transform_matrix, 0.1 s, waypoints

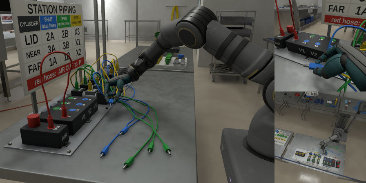R 549 -167 58, 2 66 -75, 100 -1 2, 1, tips 9 30 104, 16 49 105, 5 37 54. Base. Camera 298 604 357, 19 -93 -31, -98 -20 0
matrix: -0.004 1.000 0.018 0.549 0.750 -0.009 0.662 -0.167 0.662 0.016 -0.749 0.058; gripper: 0.001; thumb: 0.009 0.030 0.104; index: 0.016 0.049 0.105; middle: 0.005 0.037 0.054
base: 0.000 0.000 0.000

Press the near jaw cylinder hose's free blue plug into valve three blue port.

matrix: -0.090 0.996 0.014 0.552 0.866 0.071 0.496 -0.161 0.492 0.056 -0.869 0.072; gripper: 0.000; thumb: 0.015 0.052 0.095; index: 0.017 0.030 0.096; middle: 0.005 0.038 0.053
